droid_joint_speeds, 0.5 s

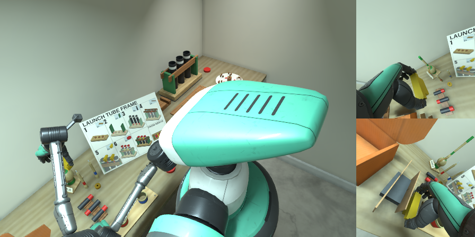R joints 56 -15 -100 59 -156 81 -75, 414 171 45, 0 0 -100, 96 -27 0, 80, tips 15 -1 124, 21 94 125, 4 94 125, -13 90 121, -28 91 108. L joints 69 15 -50 82 37 -92 40, 584 33 358, -4 0 -100, -99 10 4, 78, tips 15 -3 125, 21 -98 127, 4 -96 125, -12 -92 122, -28 -93 108. Torso joints 436. Base. Camera -60 339 1057, 31 -64 -70, -92 -38 -6

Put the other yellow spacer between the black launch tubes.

[0.06, 0.10, 0.02, 0.19, 0.03, 0.07, -0.02, 0.34, 0.001, 0.022, -0.001, 0.001, -0.015, 0.002, -0.001, -0.010, 0.000, 0.000, -0.005, 0.000, 0.000, -0.002, 0.000, 0.06, -0.09, -0.01, -0.24, -0.05, 0.12, -0.05, 0.34, -0.002, 0.000, 0.000, 0.000, 0.000, 0.000, 0.000, 0.000, 0.000, 0.000, 0.000, 0.000, 0.000, 0.000, 0.000, 0.000, 0.000, 0.000, 0.000]
